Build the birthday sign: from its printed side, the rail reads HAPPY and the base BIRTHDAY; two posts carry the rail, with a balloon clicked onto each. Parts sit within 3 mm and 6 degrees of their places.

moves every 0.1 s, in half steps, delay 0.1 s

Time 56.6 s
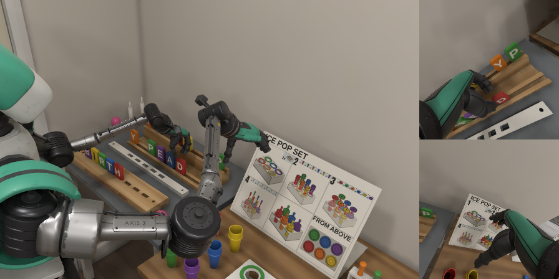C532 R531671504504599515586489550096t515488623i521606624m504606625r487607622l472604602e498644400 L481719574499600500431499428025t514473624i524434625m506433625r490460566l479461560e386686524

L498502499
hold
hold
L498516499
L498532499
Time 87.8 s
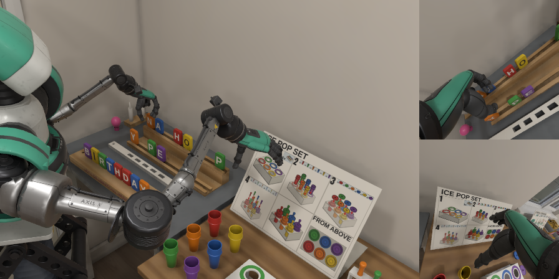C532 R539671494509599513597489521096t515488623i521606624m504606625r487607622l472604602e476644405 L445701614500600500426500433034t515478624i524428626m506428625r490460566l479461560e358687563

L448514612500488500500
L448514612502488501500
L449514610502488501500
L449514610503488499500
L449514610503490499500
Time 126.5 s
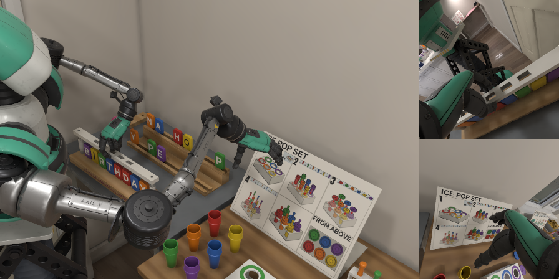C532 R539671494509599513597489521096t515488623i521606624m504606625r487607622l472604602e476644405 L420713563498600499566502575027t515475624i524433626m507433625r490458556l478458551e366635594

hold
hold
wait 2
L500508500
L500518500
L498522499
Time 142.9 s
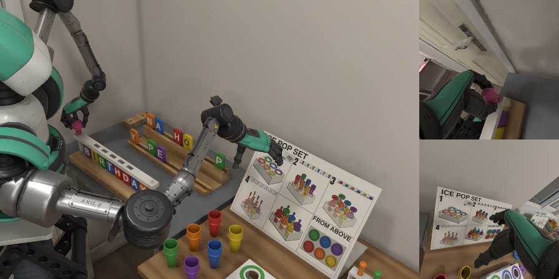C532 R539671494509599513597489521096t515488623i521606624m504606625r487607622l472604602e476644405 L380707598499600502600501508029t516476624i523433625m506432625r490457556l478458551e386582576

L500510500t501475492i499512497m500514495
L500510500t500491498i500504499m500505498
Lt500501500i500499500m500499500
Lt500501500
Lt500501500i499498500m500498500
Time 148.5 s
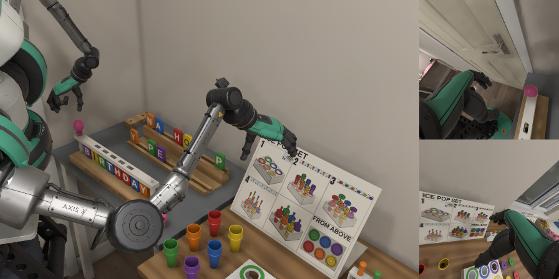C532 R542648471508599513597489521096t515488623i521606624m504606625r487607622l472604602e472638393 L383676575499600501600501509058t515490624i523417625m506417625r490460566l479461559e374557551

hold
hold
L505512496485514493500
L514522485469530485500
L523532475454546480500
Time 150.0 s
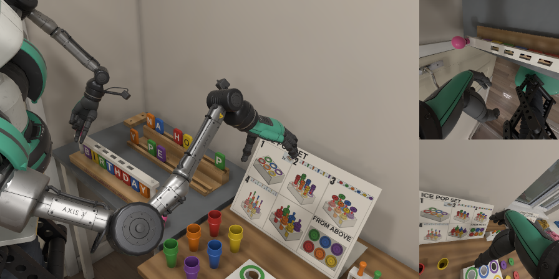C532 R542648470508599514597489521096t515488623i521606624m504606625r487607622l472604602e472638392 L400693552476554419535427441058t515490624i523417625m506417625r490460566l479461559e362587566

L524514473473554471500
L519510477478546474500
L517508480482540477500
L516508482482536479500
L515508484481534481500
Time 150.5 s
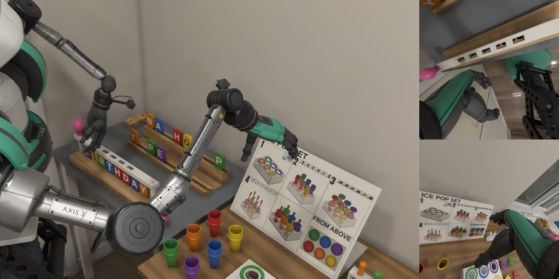C532 R542648470508599513597489521096t515488623i521606624m504606625r487607622l472604602e472638392 L404695546454545423496413451058t515490624i523417625m506417625r490460566l479461559e362594567

L514508485480532483500
L516508486482530484500
L517508485483530487500
L517508485484532488500
L518508483484532488500
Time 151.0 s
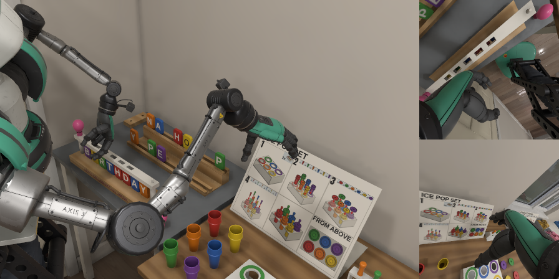C532 R542648470508599513597489521096t515488623i521606624m504606625r487607622l472604602e472638392 L408698543438540433470409473058t515490624i523417625m506417625r490460566l479461559e364604569

L518508483484534488500
L520508484485536486500
L521508482483540482500
L523508482481542478500
L525508480479544477500
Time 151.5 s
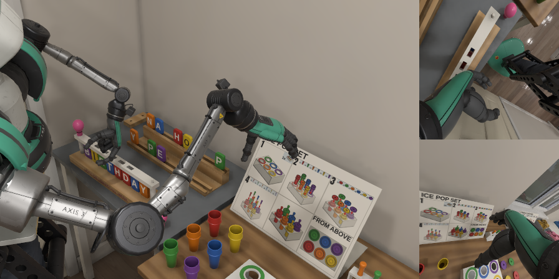C532 R542648470508599513597489521096t515488623i521606624m504606625r487607622l472604602e472638392 L412700539424541450453412499058t515490624i523417625m506417625r490460566l479461559e366615569

L527510479475546477500
L530510479470550476500
L537510476468556475500
L542512472466564471500
L551512468465572466500
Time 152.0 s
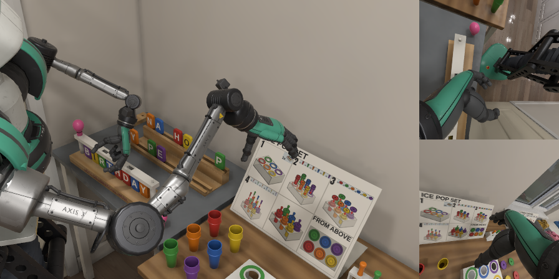C532 R542648470508599513597489521096t515488623i521606624m504606625r487607622l472604602e472638392 L420703535416549475445428542058t515490624i523417625m506417625r490460566l479461559e373631566

L556512467464576460500
L561510463461578456500
L564508460461580456500
L566506456462582455500
L569502454465582454500
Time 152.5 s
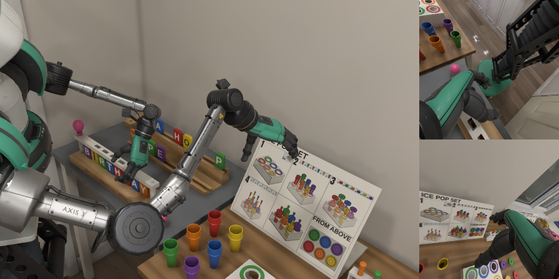C532 R542648470508599513597489521096t515488623i521606624m504606625r487607622l472604602e472638392 L436706527433574508473466590058t515490624i523417625m506417625r490460566l479461559e386645559

L572500454464580456500
L573498452463580458500
L572494446465580459500
L571488441467580458500
L571490441466578460500
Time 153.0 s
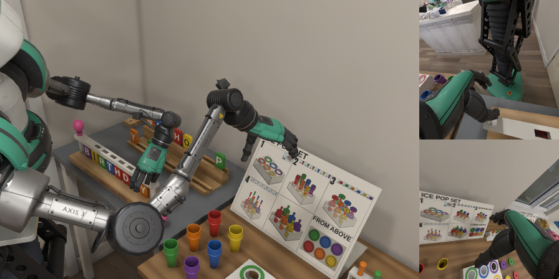C532 R542648470508599513597489521096t515488623i521606624m504606625r487607622l472604602e472638392 L455707514476596514535495594058t515490624i523417625m506417625r490460566l479461559e402651550

L566500445468572465500
L545524462476548478500
L522546481489524488500
L505558496
L500558500498502499500
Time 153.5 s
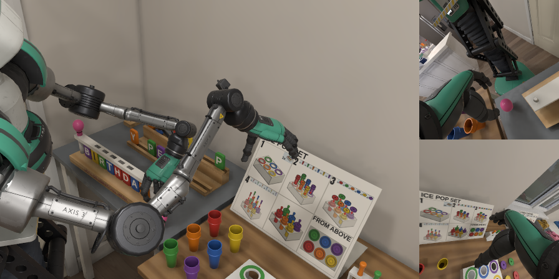C532 R542648470508599513597489521096t515488623i521606624m504606625r487607622l472604602e472638392 L468712504500600500571500570058t515490624i523417625m506417625r490460566l479461559e411654542

L497550501
L498540499
L498522499
L500508500
hold
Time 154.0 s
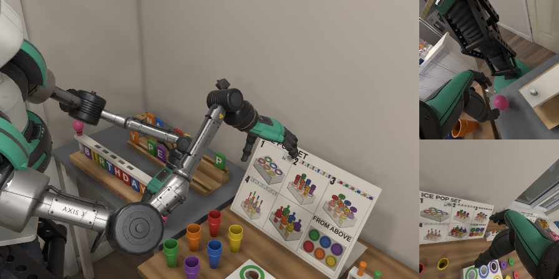C532 R542648470508599513597489521096t515488623i521606624m504606625r487607622l472604602e472638392 L468722504500600500571500570058t515490624i523417625m506417625r490460566l479461559e411656539

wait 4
L501498498
hold
hold
hold
L502514504
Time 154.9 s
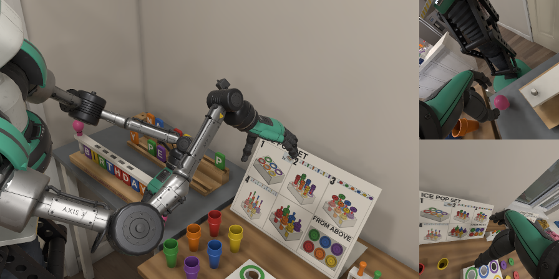C532 R542648470508599513597489521096t515488623i521606624m504606625r487607622l472604602e472638392 L468722504500600500571500570058t515490624i523417625m506417625r490460566l479461559e411656539

L505528510
L505540510
L504540509
L501538503
L500530500t500496500i500503500m500502500
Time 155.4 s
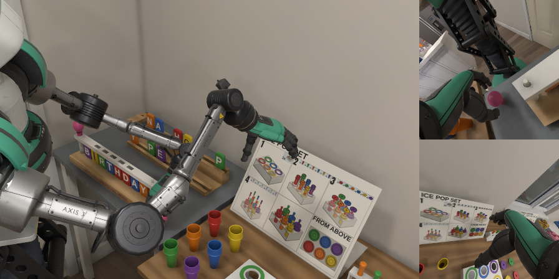C532 R542648470508599513597489521096t515488623i521606624m504606625r487607622l472604602e472638392 L469731506500600500571500570058t515490624i523417625m506417625r490460566l479461559e413657536

L498518499t500494500i500505500m500505500
hold
Lt500495500i500505500m500505500
Li500504500m500504500
L500500500t500496500i500504500m500504500
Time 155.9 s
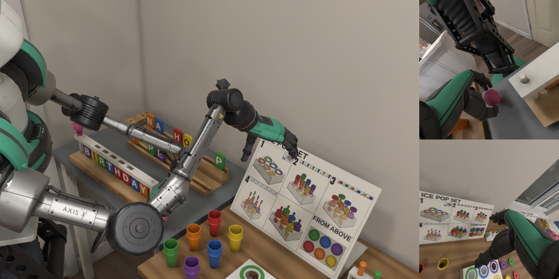C532 R542648470508599513597489521096t515488623i521606624m504606625r487607622l472604602e472638392 L469733506500600500571500570045t515484624i523423625m506423625r490460566l479461559e414658535

Li500504500m500504500
L500500500t500497500i500504500m500504500
Lt500497500i500504500m500504500
Lt500501500m500499500
Lt500497500i501500500m500501500
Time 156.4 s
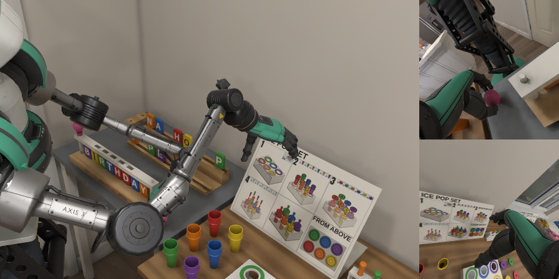C532 R542648470508599513597489521096t515488623i521606624m504606625r487607622l472604602e472638392 L469733506500600500571500570038t515481624i523429625m506427625r490460566l479461559e414658535

Lt501487498i500504499m500505498r500500498l500499498
Lt502479496i499507499m500509498r500500497l501500497
Lt501485497i499506499m500507498l501499497
L500496500t501485497i499508499m500509498r500500497l501499497
L500484500i499509498m500510497r500500497
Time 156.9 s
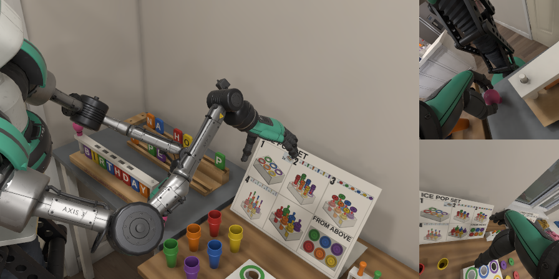C532 R542648470508599513597489521096t515488623i521606624m504606625r487607622l472604602e472638392 L469733506500600500571500570035t515478624i524429625m506427625r490460563l479460556e414658535

L500466500t501484496l500500498
L500440500t501483496i499509498r500500497l500500498
L500414500500498500500t501482496m500510497l500500498e489478536
L502392501t501480495i499509498r500499497l500499498
L500382504500496500500t502478495i499511498m500512497l500499498
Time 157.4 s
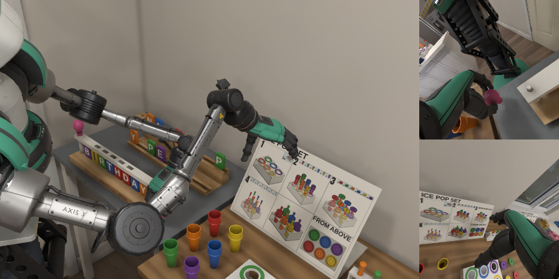C532 R542648470508599514597489521096t515488623i521606624m504606625r487607622l472604602e472638392 L469719506500600500571499571034t515479624i524430625m506428625r490460559l479460553e412655539

L493384519500494500500t502478494
L483396539499490502500r499499499l500499499e477452554
L467426571499484502500e456448565
L458456592499480502500
L458492585499482502500i498511497r500499499
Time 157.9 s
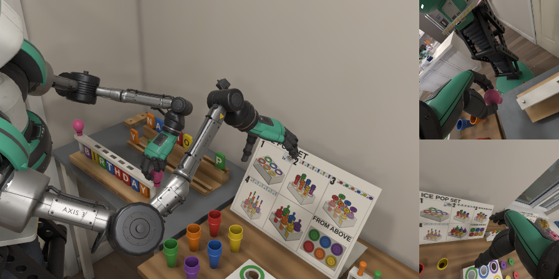C532 R542648470508599514597489521096t515488623i521606624m504606625r487607622l472604602e472638392 L465695516501600500564499577034t515478624i524430625m506428626r490458557l478458551e406645552

L471516560499486502500
L486526529
L496524510
L500514500
hold
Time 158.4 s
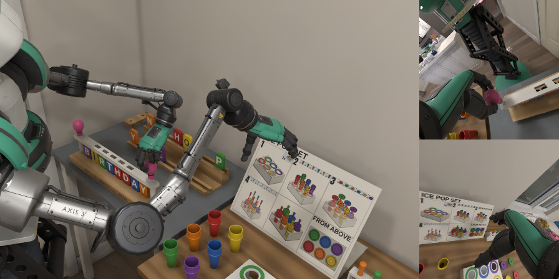C532 R542648470508599513597489521096t515488623i521606624m504606625r487607622l472604602e472638392 L460699526500600500558500581034t515478624i524430625m506429626r490457556l478458551e397643558

hold
hold
hold
hold
L501500498
hold
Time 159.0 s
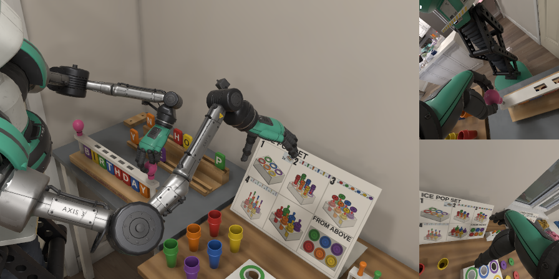C532 R542648470508599513597489521096t515488623i521606624m504606625r487607622l472604602e472638392 L460699527500600500558500581034t515478624i524430625m506429626r490457556l478458551e397643558

hold
L498500506
L501502510
L502506508
L501506503
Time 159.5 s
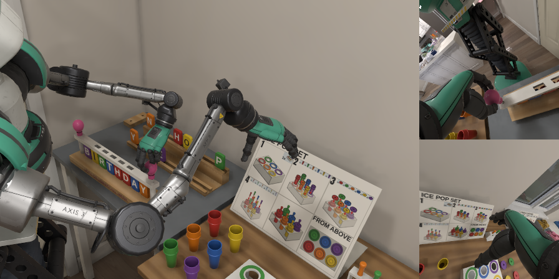C532 R542648470508599513597489521096t515488623i521606624m504606625r487607622l472604602e472638392 L460699528500600500558500581034t515478624i524430625m506429626r490457556l478458551e397643558

L500506500
L500506500
L500508500
L500508500
L498508499
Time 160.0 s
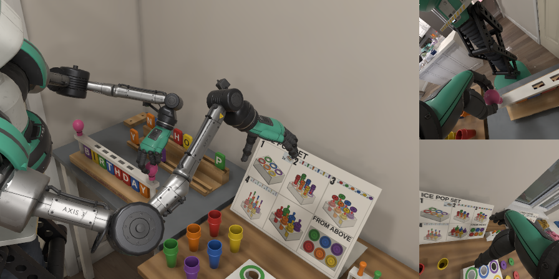C532 R542648470508599513597489521096t515488623i521606624m504606625r487607622l472604602e472638392 L460701528500600500558500581034t515478624i524430625m506429626r490457556l478458551e397643557

L498508499
L500508500
L500506500
hold
hold
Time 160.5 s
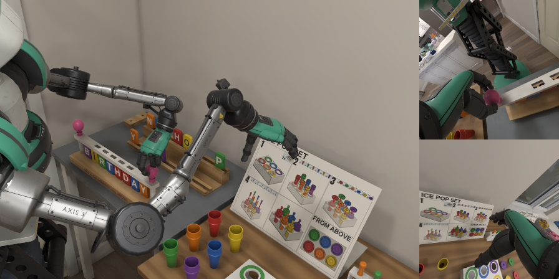C532 R542648470508599513597489521096t515488623i521606624m504606625r487607622l472604602e472638392 L460703528500600500558500581034t515478624i524430625m506429626r490457556l478458551e397644557

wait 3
L500504500t504469490i498515496m499516494
L500508500t504466489i497517495m499517493
L498510499t504465488i497519495m499519493
L498510499
L498512499
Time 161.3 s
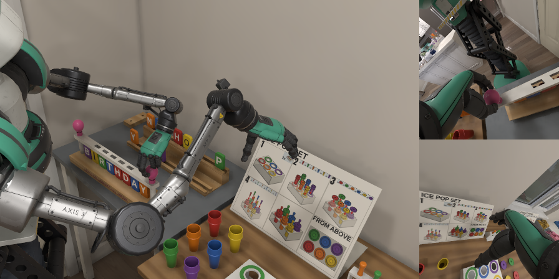C532 R542648470508599513597489521096t515488623i521606624m504606625r487607622l472604602e472638392 L460704528500600500558500581033t516478624i523430625m505429625r490457556l478458551e397644557

L500516500t503464487i498518494
L500520500
L499522502500498500500
hold
L499520502500500500500
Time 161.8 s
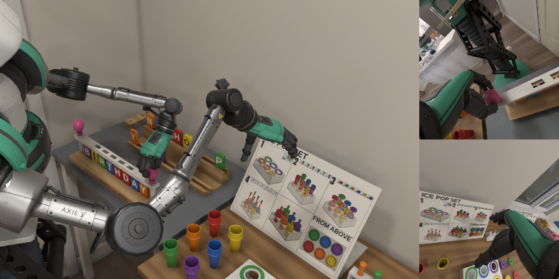C532 R542648469509599514597489521096t515488623i521606624m504606625r487607622l472604602e472638392 L460705528501600500557499582033t516478624i524431625m505430625r490457556l478458551e397644557

hold
hold
L499510502
L499500502
L499498502
L500496500
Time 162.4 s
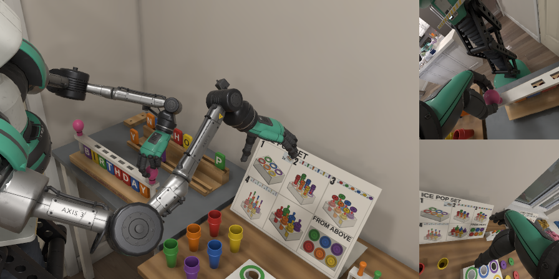C532 R542648470508599513597489521096t515488623i521606624m504606625r487607622l472604602e472638392 L460704528501600500558499582033t516478624i524431625m505430625r490457556l478458551e397644557

L498492499
L498490499
hold
hold
hold
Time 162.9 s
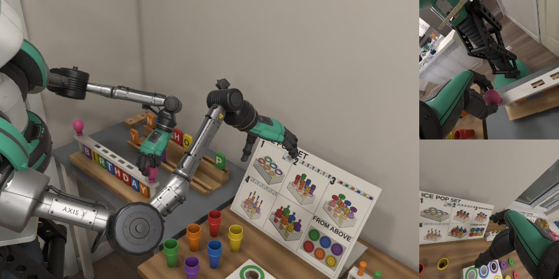C532 R542648470508599513597489521096t515488623i521606624m504606625r487607622l472604602e472638392 L460703528501600500558500582033t516478624i524431625m505430625r490457556l478458551e396644557

hold
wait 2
L500506500
L500510500t502472492i499513497m500514496
L501510498t500490498i500504499m500505499
Lt500501500i500499500m500499500
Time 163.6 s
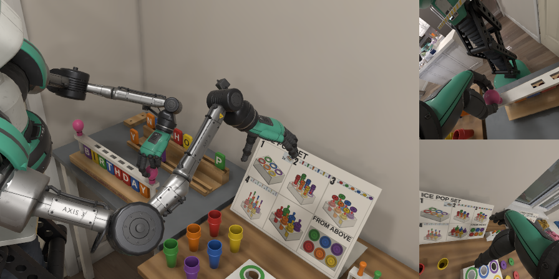C532 R542648470508599513597489521096t515488623i521606624m504606625r487607622l472604602e472638392 L460704528501600500558500582034t516479624i524431625m505429626r490457556l478458551e397644557

Lt500501500i499499500
Lt500501500i499498500m500498500
Lt500501500i500498500m500498500
Lt500505500i500494500m500494500r500501501l500501501
Lt500511500i500488500m501488500r500503503l500500503
Lm501490500r500502506l500502505
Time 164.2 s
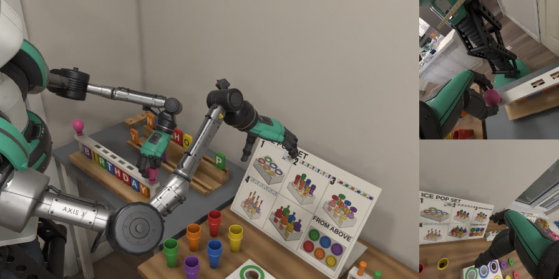C532 R542648470508599513597489521096t515488623i521606624m504606625r487607622l472604602e472638392 L460705528501600500558500582044t516484625i524425625m505424626r490458557l478459551e397644557

Lt499505500i500494500m501495500l500501503
Lt499500500r500500503l501502505
Lr500500502l501501503
L500496500t500499500r500500502l501501503
L500482500r500500502
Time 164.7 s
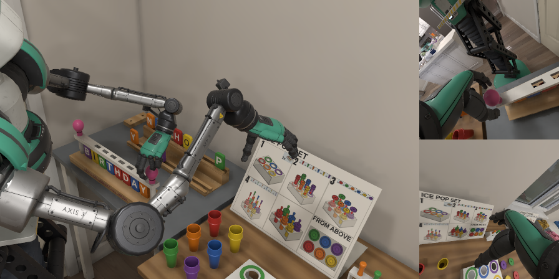C532 R542648470508599513597489521096t515488623i521606624m504606625r487607622l472604602e472638392 L460705528501600500558500582058t515490625i524417625m506416626r490460563l479461558e397644557

L499466502500498500500t500497500i500503500m500503500r500500503l500500501
L499452502500488500500t500492500i500508500m500509500l500500501
L499448502500474500500t500488500i500512500m500512500
L501460510500450500500t500489500i500512500m500513500
L506478525500428500500t500490500i500505500m500506500e445470527
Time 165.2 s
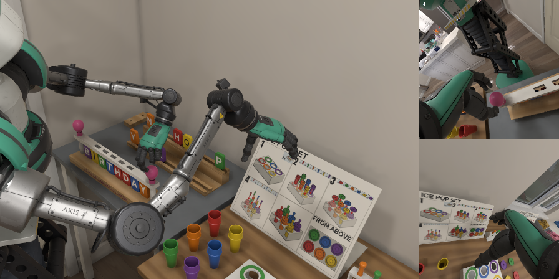C532 R542648470508599514597489521096t515488623i521606624m504606625r487607622l472604602e472638392 L460695528501600500547499588040t515481625i524426625m506426626r490460566l478461560e392641560

L511492554499414502500t500497500i500505500m500505500e438464527
L515498581499410502500t500496500e439460525
R500500500 L518500602500410500500t500495499i500504500m500505499r500500499
L519502607500412500500t500498500i500501500m500501500r500499500
L521500608501412498500
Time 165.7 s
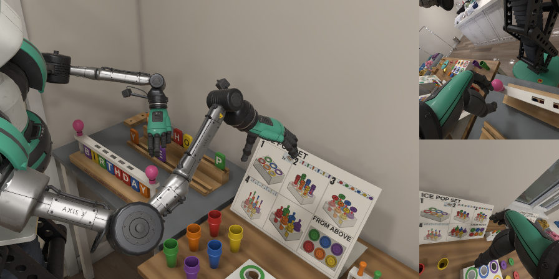C532 R542648470508599514597489521096t515488623i521606624m504606625r487607622l472604602e472638392 L463693543500600500483500598025t515473624i524433625m506434626r490460566l478461560e381633565

L522502607501410498500
L522500607503410499500m500499500
L519500607502410501500
L519500607500412500500r500501500
L521502608501412498500
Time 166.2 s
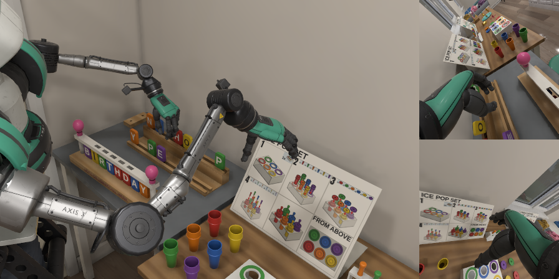C532 R542648470508599514597489521096t515488623i521606624m504606625r487607622l472604602e472638392 L469693572499600500414499552025t515473625i524433625m506433626r490459566l478461560e372624568

L521502608503410499500
L521502608503410499500
L521502606503412499500
L521504601503412499500
L517520585503420502500
